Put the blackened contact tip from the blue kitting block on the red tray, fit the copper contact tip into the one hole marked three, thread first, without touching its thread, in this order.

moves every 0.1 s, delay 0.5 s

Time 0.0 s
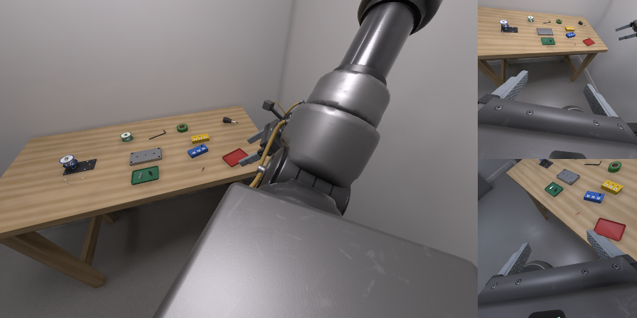C544 R505601365426566514524507597110e565493349 L407578255508555583600499491110e378562145

hold
R500501500
R499504499498500499500
R496509497495500498500e499504505
R494515495492500496500e500507507
R492520494490500494500e499510510
R491524494489500492500e497512514
R490527495488501490500e497515516
R490528497488502488500e496517518
R489527500489504486500e495519519
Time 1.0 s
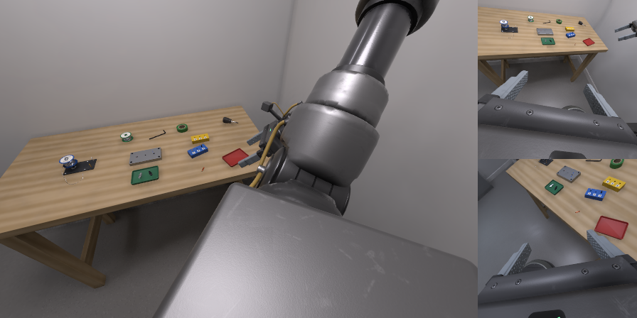C544 R504602365427567511524510596110e565494351 L407578255508555583600499491110e378562146

R488525504491506485500e494521519
R486521510494508486500e493523519
R485516516497510486500e493524518
R484511522500512487500e492524518
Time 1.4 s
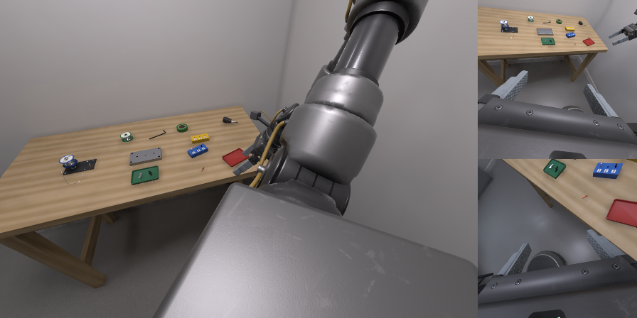C544 R500612362435576500527523594110e564499356 L407578255508555583600499491110e378562146

R486505530504515488500e492523516
R490499537507518489500e492520514
R492494540509520492500e493519512
R493489540510520494500e494519511
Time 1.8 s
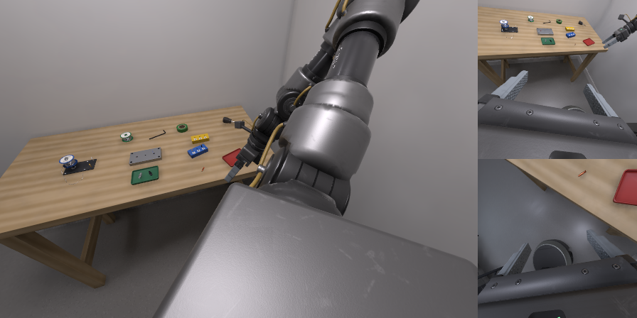C544 R495623364450587494539529587110e562509364 L407578255508555583600499491110e378562145

R494484538511520496500e494516509
R496482534510519498500e495513507
R498482529509517500500e496513506
R499484524508514501500e497511505
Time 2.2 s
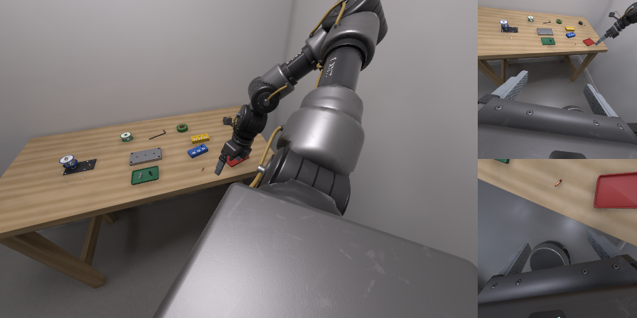C544 R489626376466594506561517577110e559519371 L407578255508555583600499491110e378562145

R499486519506510501500e497509504
R500490512504507501500e497508503
R500495506503504500500e499503502
Re499501501
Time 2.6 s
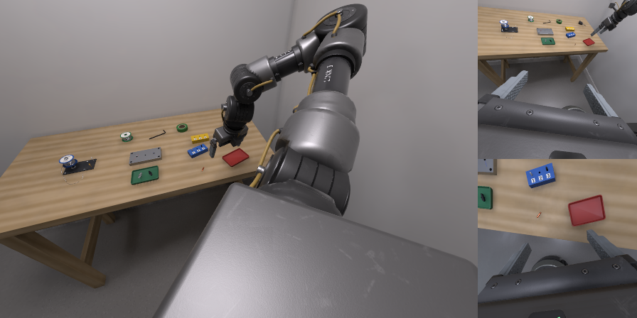C544 R486619392476593528582504558110e557525375 L407578255508555583600499491110e378562145

hold
R500500500500500500500
hold
R497503503500500500460
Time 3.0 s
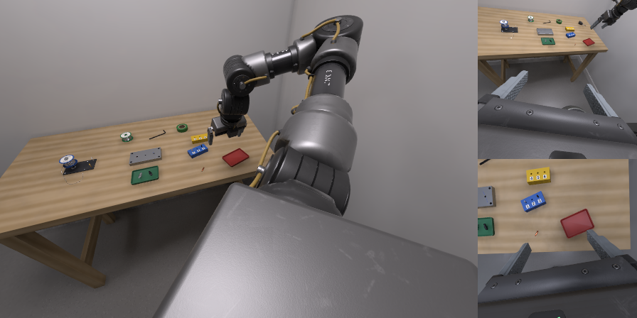C544 R486614400480590539590501544110e556529376 L407578255508555583600499491110e378562145

R487511512500500500460
R479519521500500500460e484530513
R478521523500500500460e480525512
R480519521500500500460e478505508
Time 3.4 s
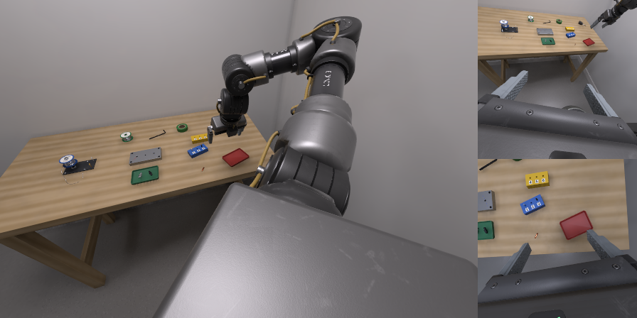C544 R486613401481589541591500543110e555529377 L407578255508555583600499491110e378562146

R481518520500500500460e471483505
R476521523501500500465e457475505
R471524526e451482505
R469526529
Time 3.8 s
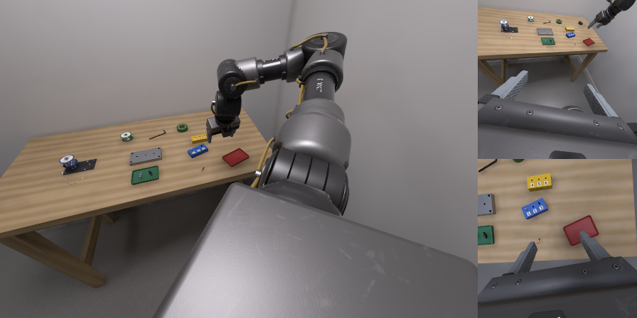C544 R480619407481589541590500543077e552537380 L407578255508555583600499491110e378562146

R469526530500499501500
R470525528
R473523525
R478518519
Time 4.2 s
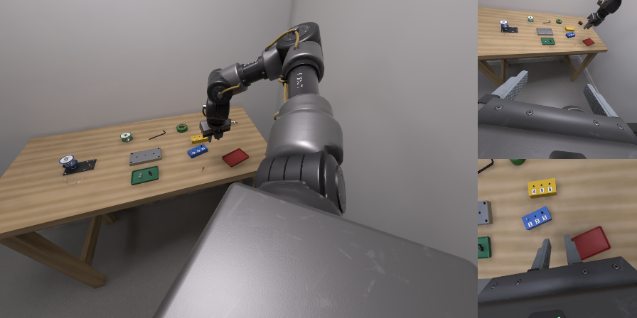C544 R471628417482589541591499542021e538533383 L407578256508555583600499491110e378562146

R484512513
R491505506
R497501502
hold
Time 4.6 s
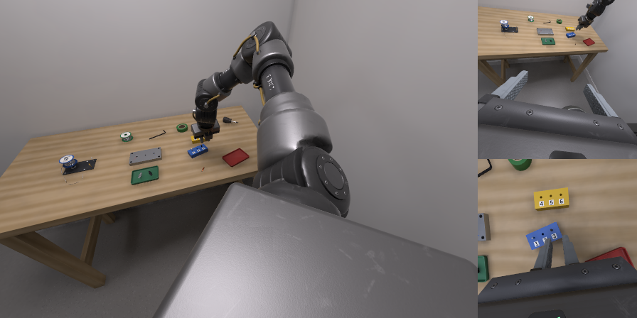C544 R459639428482590540591499542020e517534384 L407578255508555583600499491110e378562145

hold
R500506500
R500512500
R500516499e479499496
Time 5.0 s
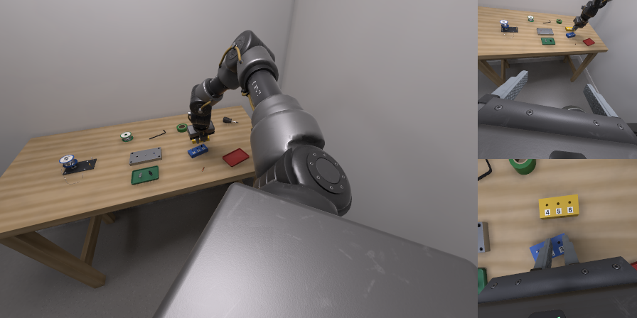C544 R454644433481589541590500543020e507538384 L407578255508555583600499491110e378562145

R500513500e469491492
R500507500e478491493
Re492496497
hold
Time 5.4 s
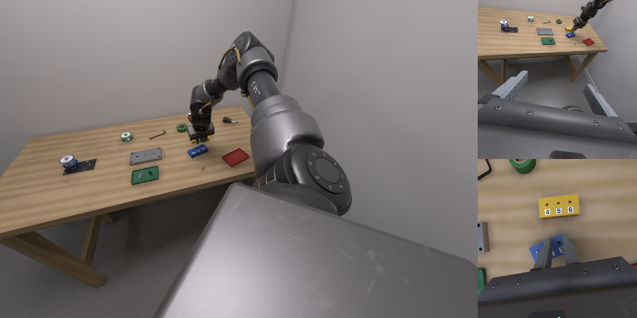C544 R454645434481589541590500543020e507539385 L407578255508555583600499491110e378562146

R502500500500500500496
hold
hold
hold
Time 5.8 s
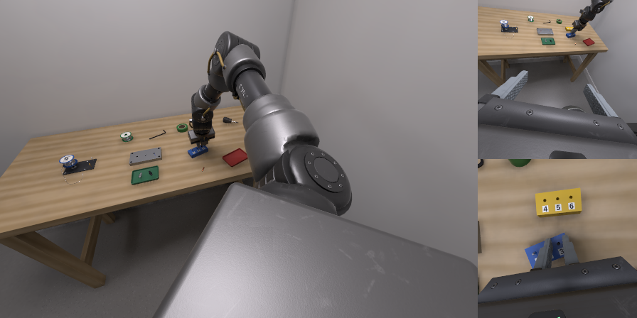C544 R454650433481589541590500543020e498537383 L407578255508555583600499491110e379562146

R500500500500500500483
R500500500
hold
hold
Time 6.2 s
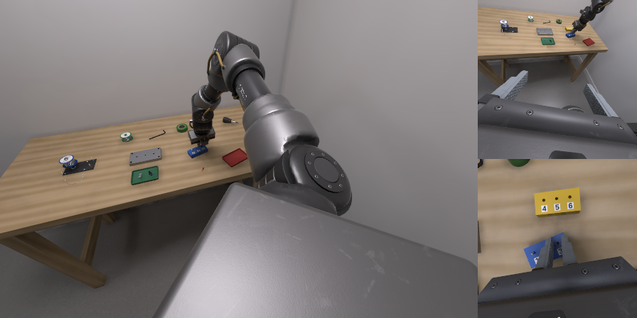C544 R454650433481589541590500543016e497537382 L407578255508555583600499491110e378562145

R500499500
R500494500
R501488500
R502480499500501500500
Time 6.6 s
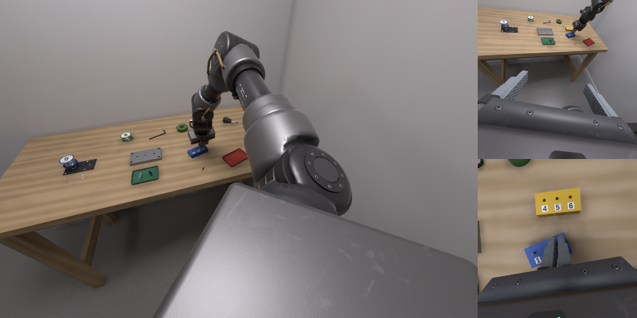C544 R454650433481589541590500543004e497537382 L407578255508555583600499491110e378562145

R506475497500502500500
R522480492500504500500
R538489486500506500500
R548496483500507500500
R551499483499506500500
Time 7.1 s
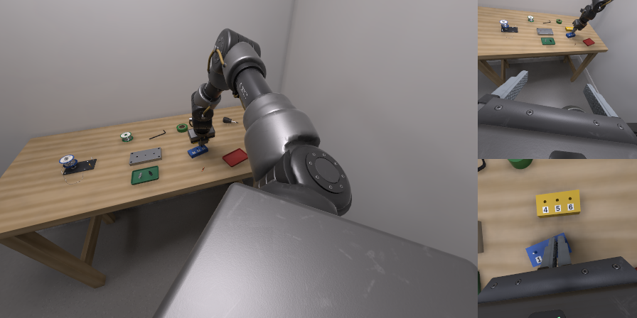C544 R454647433481589541590500543004e498535382 L407578255508555583600499491110e378562145

R551500482499506500500
R550501481500507499500e540494497
R547503482500507499500e532494496
R543507484500506499500e527496496
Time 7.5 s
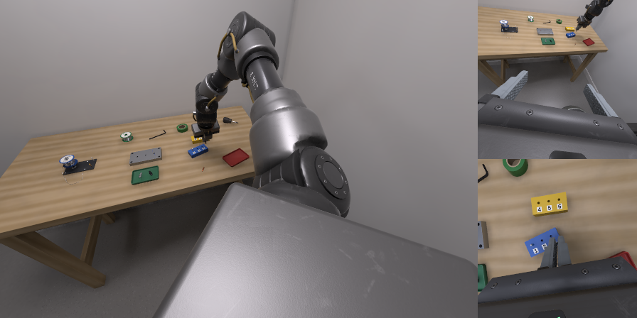C544 R462639430483589542593500538004e508528382 L407579255509555583600499491110e379562146

R529514490500506500500
R514520496500506500500
R504514500
hold
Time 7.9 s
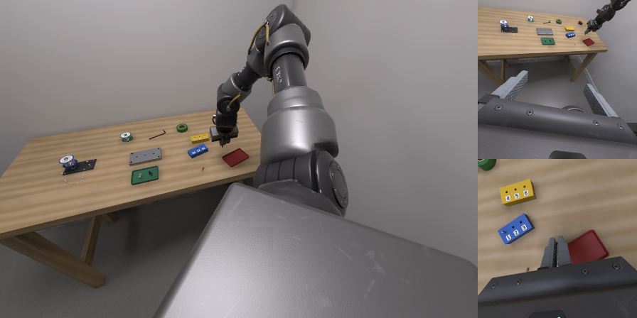C544 R483639422486589543596501529004e527525382 L407578255508555583600499491110e378562145

hold
hold
R500499499500501500500
hold
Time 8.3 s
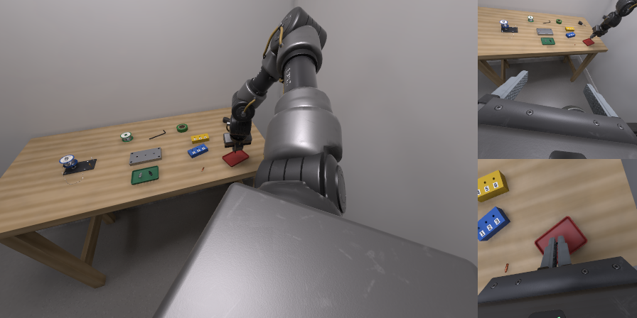C544 R496644418490589544598500520004e534528382 L407578255508555583600499491110e378562146

R500503500
R500508500
R500511500
R500512500
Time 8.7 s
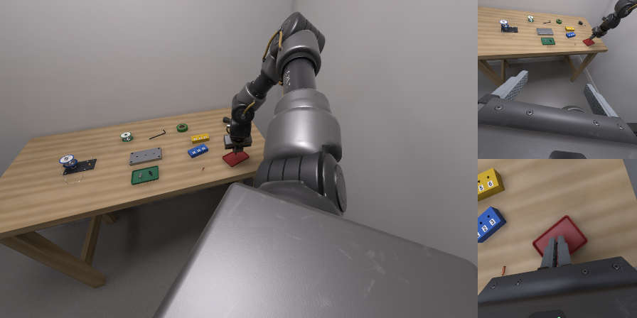C544 R496645418491589544598500520004e535529383 L407578255508555583600499491110e378562146

R500509500
R500505500
R499501500500500500516
hold
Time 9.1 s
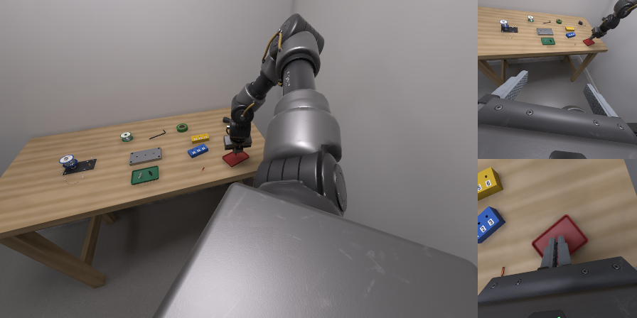C544 R496647418492589544598500519004e535530383 L407578255508555583600499491110e378562145

hold
hold
hold
hold
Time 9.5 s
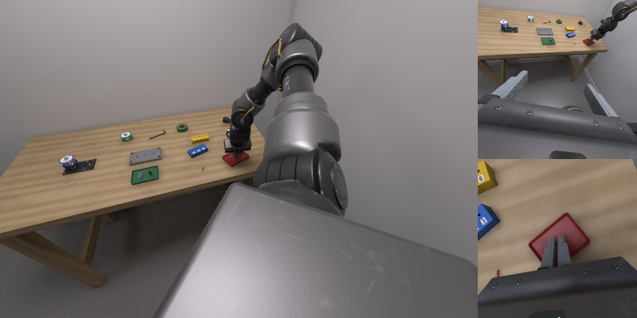C544 R496651418492589544598500519004e535534384 L407578255508555583600499491110e378562145

hold
R501491500501498499500
R501484500501496498500
R499481499501492497500
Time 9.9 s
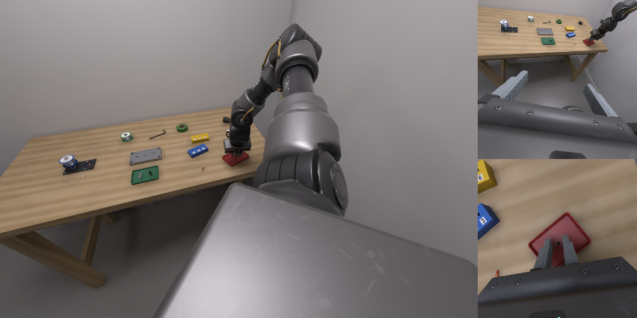C544 R496651418492589544598500519020e535535384 L407578255508555583600499491110e378562145

R499484499501487494500
R500491500502479489500e488484497
R500497500503470485500e484487498
R500500500504461480500
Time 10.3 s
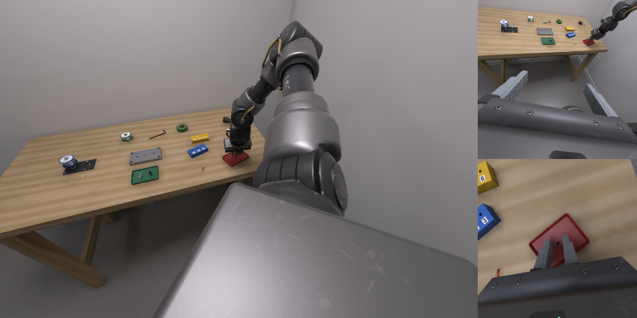C544 R496649418492589545598499521020e535533383 L407578255508555583600499491110e378562145

R500500500504454477500
R500500500505451476500
R500499500505450475500e477491498
R501500500505449475500
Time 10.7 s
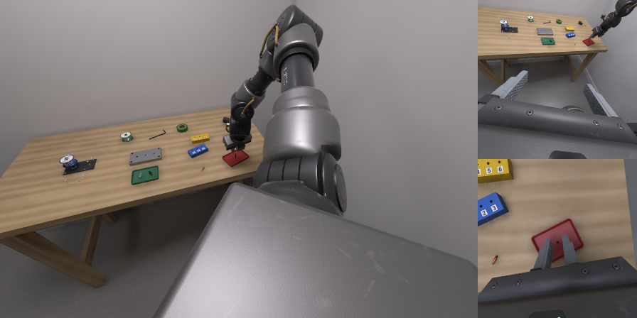C544 R496643418491589544589487543020e532526382 L407578255508555583600499491110e378562146

R500500500505450475500e476493497
R500500500505450475500
R500499500504451476500
R500500500504455478500e478496496
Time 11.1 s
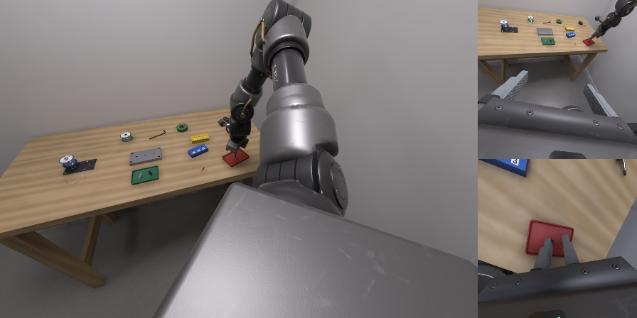C544 R496643418491589545535461585020e525522381 L407578255508555583600499491110e378562146

R498500498503461480500
R487498492499472485500e484495496
R473495484495483489500e492494496
R463494478493488491500e493497497
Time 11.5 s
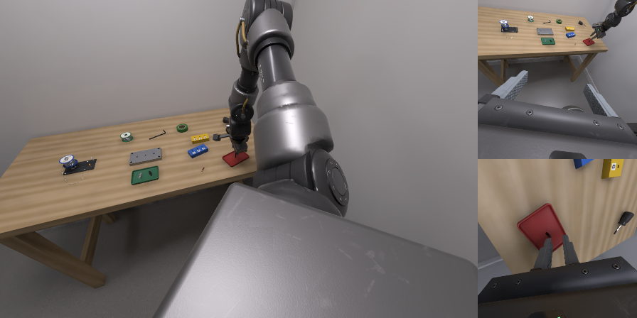C544 R496644418492589545455457578020e514519380 L407579255508555583600499491110e378562145

R459495475493489491500e489500498
R457499475493489492500e481505498
R459505476493489492500e476510498
R461509478492489492500e472514498
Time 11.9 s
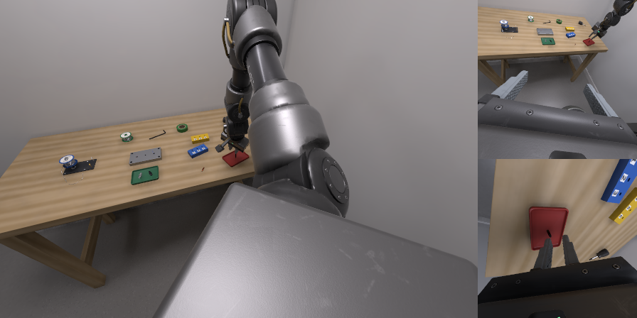C544 R492643415493591541414473544020e506518378 L407579255508555583600499491110e378562145

R464511479492489493500e473516498
R470511482494492495500e475514497
R478509486497495498500e480510496
R487504492
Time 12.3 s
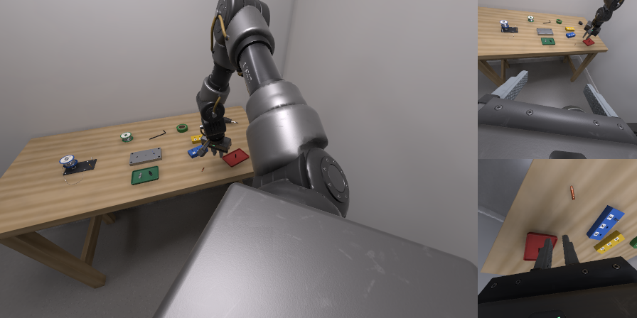C544 R475642405498595531406488531020e501517377 L407578255508555583600499491110e378562146

R497501497499499500500
R500500500
hold
R500502500500501500500
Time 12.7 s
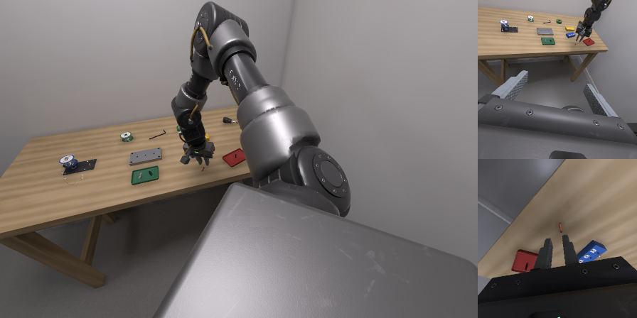C544 R461647397504597522402500519020e490524376 L407579255508555583600499491110e378562145

R500511500500505500500
R501519500500507500500
R501521500500506500500
R500516500
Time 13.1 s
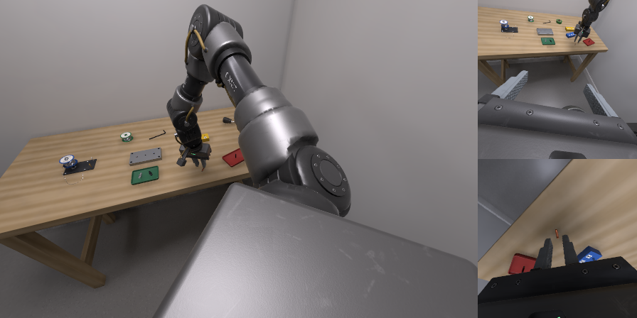C544 R459647396504598521401500517020e486525375 L407578255508555583600499491110e378562146

R500509500
hold
hold
hold
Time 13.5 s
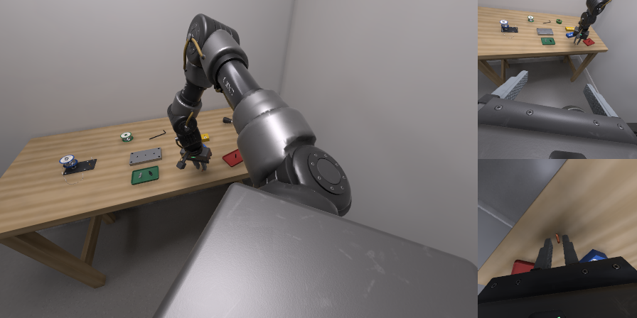C544 R459653396505598521403500524020e485528376 L407578255508555583600499491110e378562146

R500501500500500500494
hold
hold
hold
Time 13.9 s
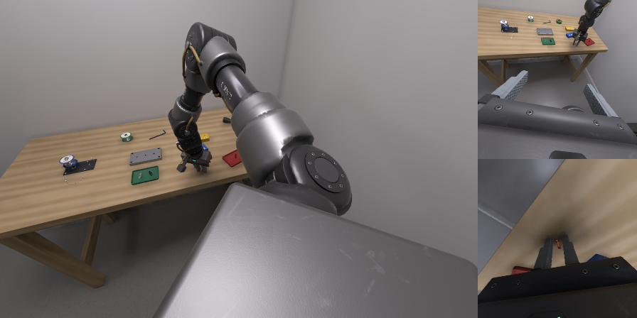C544 R459656396505598521403500525020e483532376 L407578255508555583600499491110e378562146

hold
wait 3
R500501500500500500485
hold
hold
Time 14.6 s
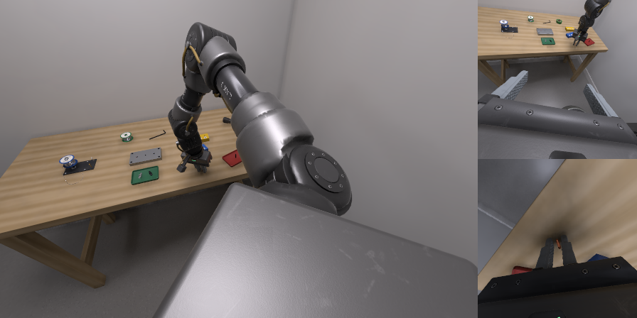C544 R459656396505598521403500525015e483532376 L407578255508555583600499491110e378562146

hold
hold
hold
R500494501502503502500
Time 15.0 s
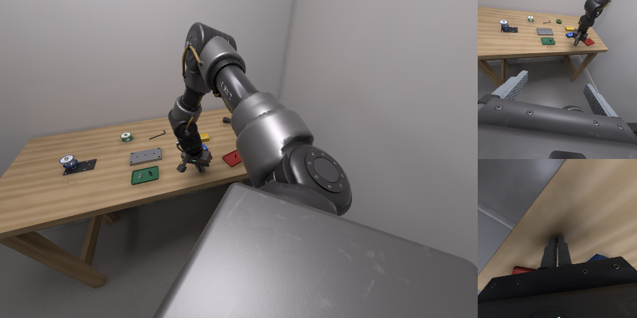C544 R459656396505598521403500525005e483532376 L407578255508555583600499491110e378562146

R500486501503507504500
R500483500505511507500
R500486499506514509500
R501489500507515510500
R501490501507515511500
R501490502506514511500
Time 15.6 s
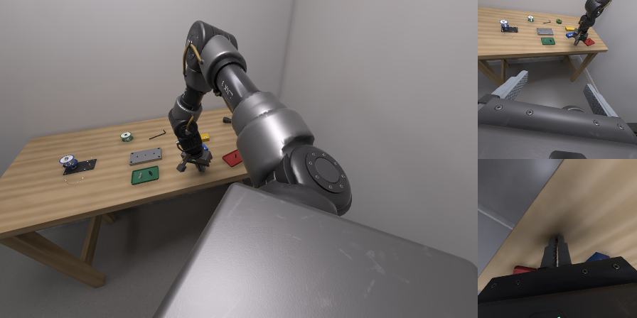C544 R459654396504597522404498528005e484531376 L407578255508555583600499491110e378562145

R501490503505514512500
R502490504505514512500
R503491505505514512500
R503492506505514513500
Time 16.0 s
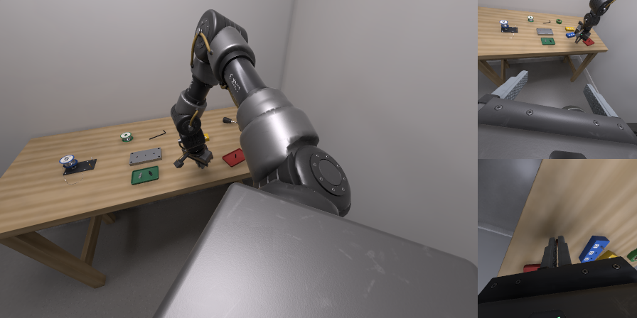C544 R459649396497595531413482546005e489527377 L407578255508555583600499491110e378562146

R503492506504514513500
R504492506503514513500
R505493507503513514500
R505493507503513514500
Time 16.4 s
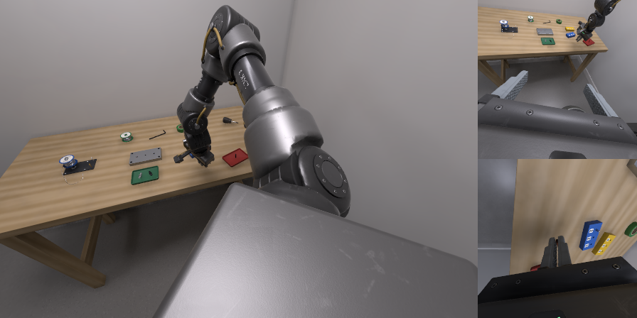C544 R460644397488591540429464560005e496526379 L407578255508555583600499491110e378562145

R504494507503513514500
R503494508503512515500
R504495508502512515500
R505495508502512516500
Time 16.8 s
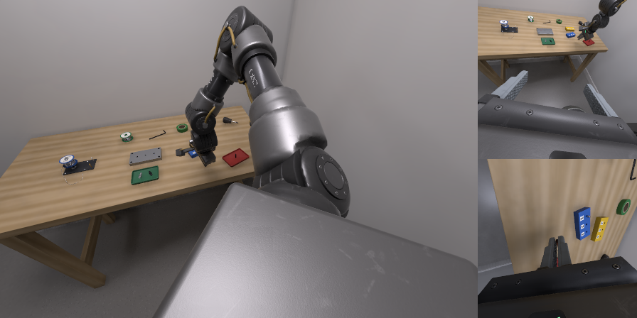C544 R461641400480585548451449571005e504526381 L407578255508555583600499491110e378562145

R505495509502511516500
R505496509501511516500
R505496509501510517500
R505498509501510517500
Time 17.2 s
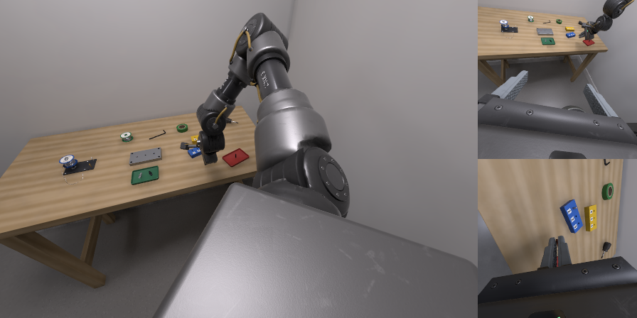C544 R463638403472578556476438575005e514529383 L407578255508555583600499491110e378562145

R506499509500510517500
R505499509500509517500
R504500508500508518500
R504501509500508518500
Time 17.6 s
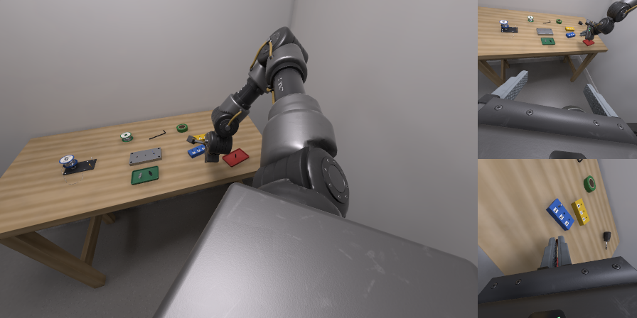C544 R465636407465570562504435576005e528536385 L407578255508555583600499491110e378562145

R504501509499508518500
R505502509499508518500
R506503509499507518500
R506504510499506518500
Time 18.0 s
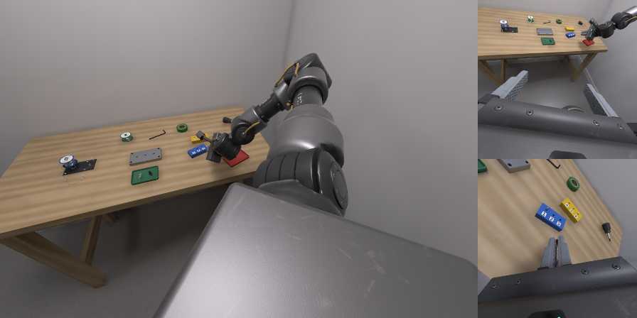C544 R467636411458560568531439573005e547550383 L407578255508555583600499491110e378562145

R505504509498506519500
R504504509498506519500
R504504508498505519500
R505504508498504519500
